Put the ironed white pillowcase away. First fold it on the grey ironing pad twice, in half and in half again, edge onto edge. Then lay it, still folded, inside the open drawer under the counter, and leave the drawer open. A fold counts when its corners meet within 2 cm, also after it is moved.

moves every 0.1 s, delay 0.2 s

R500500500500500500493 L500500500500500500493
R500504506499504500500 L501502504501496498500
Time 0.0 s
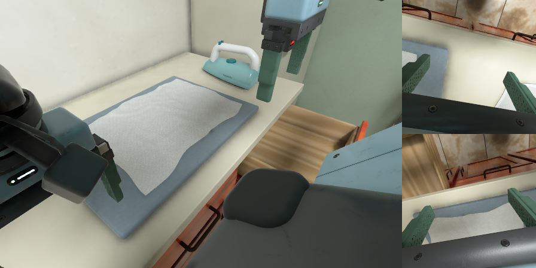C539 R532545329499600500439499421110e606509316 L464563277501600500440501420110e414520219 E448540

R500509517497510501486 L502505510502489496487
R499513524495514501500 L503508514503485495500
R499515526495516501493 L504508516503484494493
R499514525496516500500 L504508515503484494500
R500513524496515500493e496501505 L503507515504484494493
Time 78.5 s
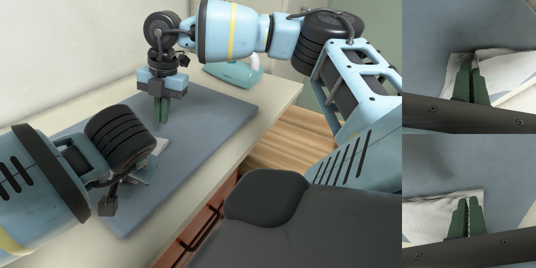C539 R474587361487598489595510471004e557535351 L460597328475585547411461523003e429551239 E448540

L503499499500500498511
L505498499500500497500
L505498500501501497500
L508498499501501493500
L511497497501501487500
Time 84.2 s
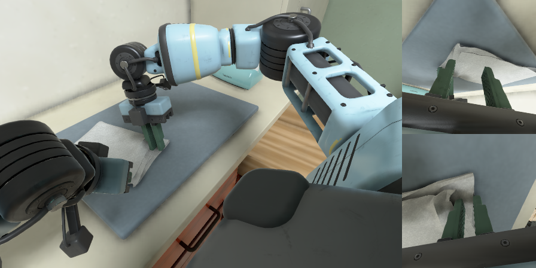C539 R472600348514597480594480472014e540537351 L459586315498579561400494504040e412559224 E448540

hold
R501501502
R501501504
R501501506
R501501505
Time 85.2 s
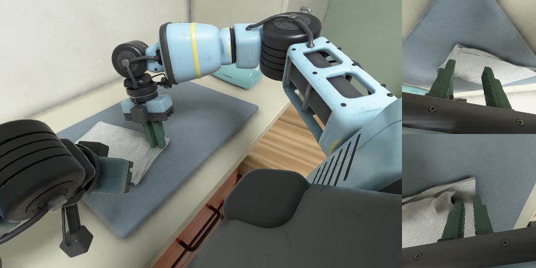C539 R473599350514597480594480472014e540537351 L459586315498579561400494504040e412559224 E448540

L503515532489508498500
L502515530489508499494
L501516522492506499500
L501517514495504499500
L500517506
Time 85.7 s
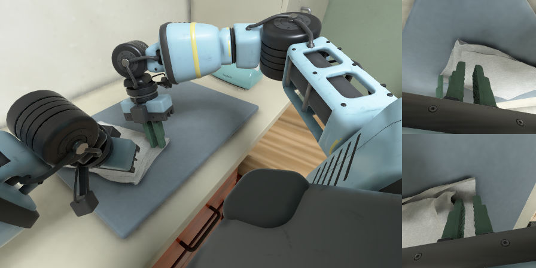C539 R473599350514597480594480472014e540537351 L459591327505588548401498514013e422557234 E448540

L500515502
L500510500
hold
hold
hold
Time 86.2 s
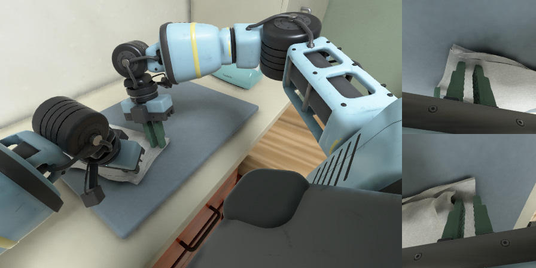C539 R473599350514597480594480472014e540537351 L460599331508590544402500518013e426559237 E448540

L500503498
L500503497
L500503495
L499503495
L499503496
hold
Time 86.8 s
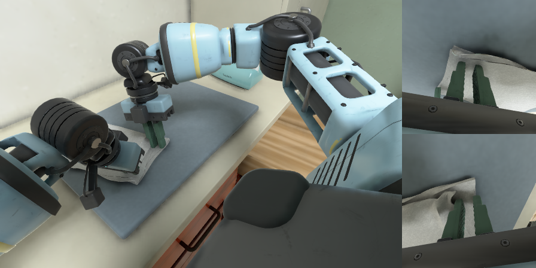C539 R473599350514597480594480472014e540537351 L460599330508589544402500518013e425560236 E448540

hold
hold
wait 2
R501493501501500501500 L500492495500501500505
R503487503502501502506 L500480489501503500536
R506488505506502506500 L502475474504508499500
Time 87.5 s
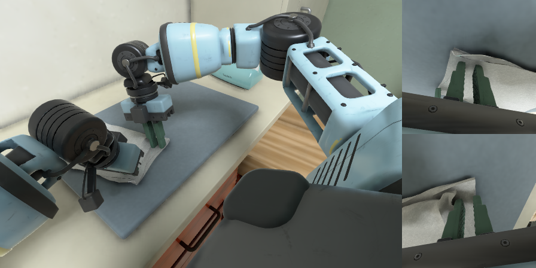C539 R473599350514597480594480472014e540537351 L460598329508589544402500518013e424560235 E448540

R509495507510503510507 L504479459506513498540e467506469
R510497509512504512500 L505481452507515497534e466510464
R509498509511504511500 L505482455507514497500e471509465
R506499505507503507500 L503490472505509498500
R502500502 L502497490502504499500
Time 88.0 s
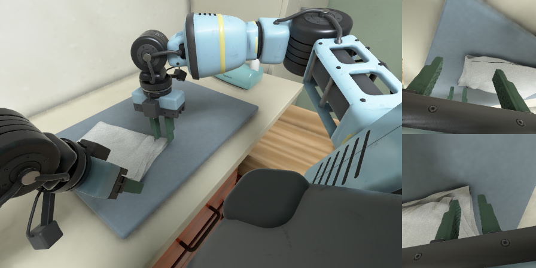C539 R477595354498600495594500465026e552535351 L461587311519584550407500537080e411560223 E448540

hold
L500500501
hold
hold
R500506500e500506501
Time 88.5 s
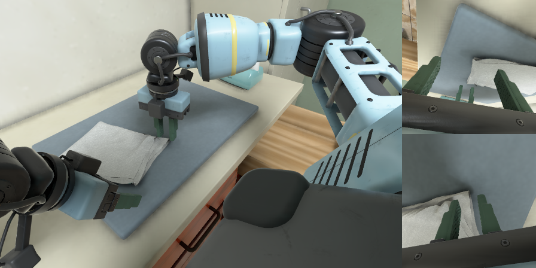C539 R477595354494600499593505464026e557535351 L462585307523582552409500542080e407562217 E448540

R500512500
R500515499
R499513499
hold
R500503500500500500493
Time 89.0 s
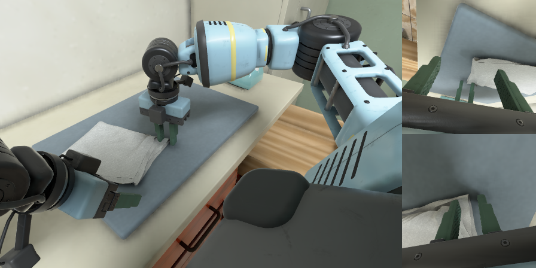C539 R477600354494600499593505464026e557537351 L462585307523582551409500542080e407562218 E448540

R500502501
R499501501500500500493
R498501501
R497502501500500500494
R497502502
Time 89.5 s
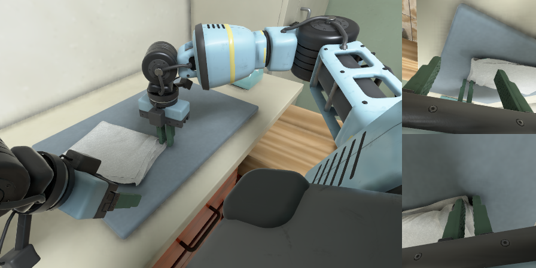C539 R477601354494600499593505464013e556538351 L462585307523582552409500542080e407562218 E448540

R497502501500500499495
R497502501
R497502502
hold
hold
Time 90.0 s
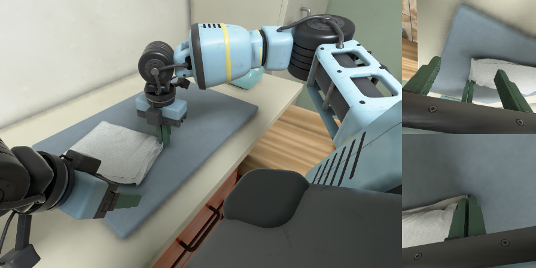C539 R475601355495600499593505464002e555537351 L462585307523582552409500542080e407562218 E448540

hold
R503499505
R508497510500499500500
R514497519500496500500
R518499527500494500500
R520500531499493500500e516507499
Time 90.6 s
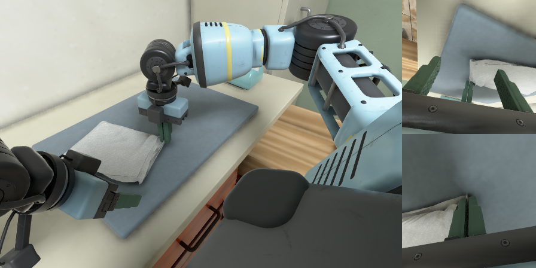C539 R477600357495600499593505464002e556537351 L462585307523582552409500542080e407562218 E448540

R520500531500493500500
R520500531500493500500
R520499531500493500500
R519500531500493500500
R519500531500493500500
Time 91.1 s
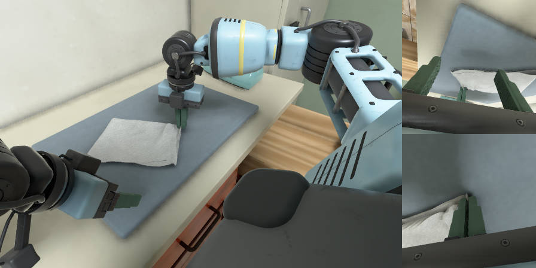C539 R487600373494600498597505476002e563539351 L462585307523582552409500542080e407562218 E448540

R520500531500495500500
R520500530501497500500
R520500530501500500500e501504501
R520500530500502500500e500506501
R521501530500504500500
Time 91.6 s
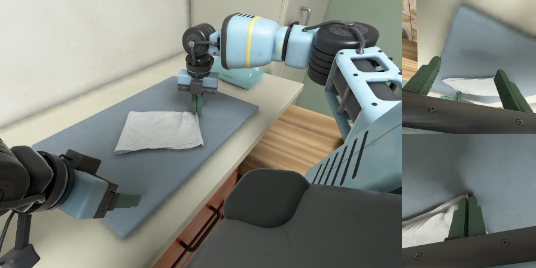C539 R497600390494600497599505486002e565540350 L462585307523582552409500542080e407562218 E448540

R522500528501504500500
R526500522501506499500
R529499513500508499500
R529500500500511500500
R527501490500513500500
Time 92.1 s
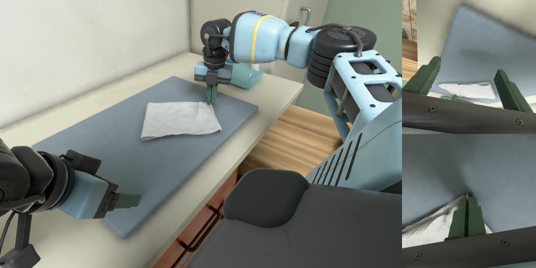C539 R509600405494600498598505479002e566542350 L462585307523582552409500542080e407562218 E448540

R523500483500512500500
R521500479500511500500
R521500478500511500500
R519500480500510500500
R512500488499506500500
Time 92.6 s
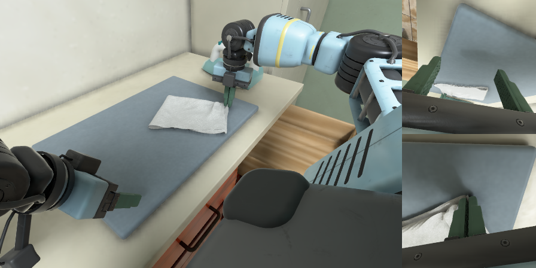C539 R523600399494600500591506459002e581544346 L462585307523582552409500542080e407562218 E448540

R504500496499502499500
hold
hold
hold
R506500495500503500500
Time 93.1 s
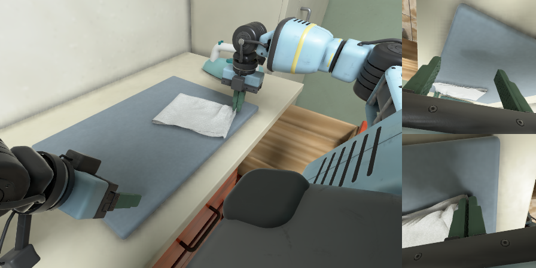C539 R528600394494600500587505450002e589546343 L462585307523582551409500542080e407562218 E448540

R512501490500506500500
R514500488500507500500
R515500488500507500500
R514500488500507500500
R514500488500507500500
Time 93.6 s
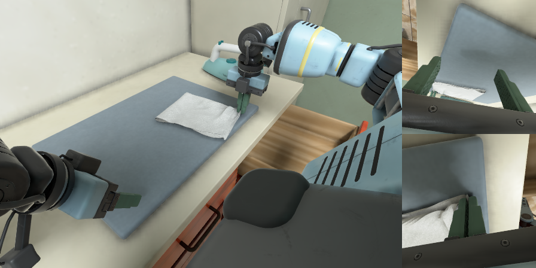C539 R532600391494600500583505445002e593548340 L462585307523582552409500542080e407562218 E448540

R514500488499506500500
R513500489499506500500
R508500494
hold
R500500500
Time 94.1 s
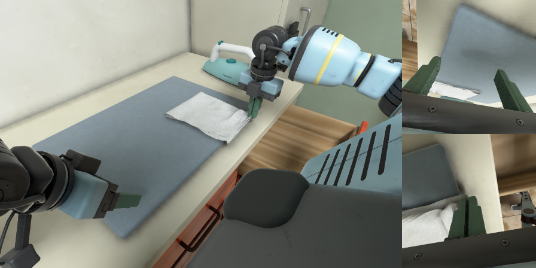C539 R540600384494600501576505435002e601553335 L462585307523582552409500542080e407562218 E448540

hold
L500500500500500500515
R502500500
R505500499 L500500500500500500521
R506500499501499500500e506500496
R506500499
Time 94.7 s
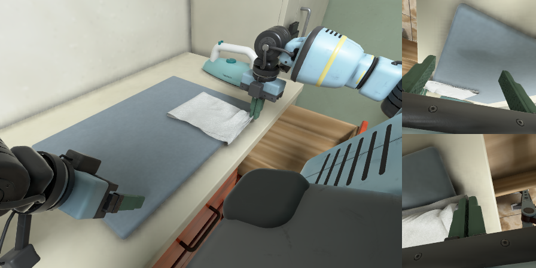C539 R541600384494600501575505435002e602554334 L462585307523582552409500542095e407562218 E448540

R504500499500499500500
R501500500
hold
hold
hold
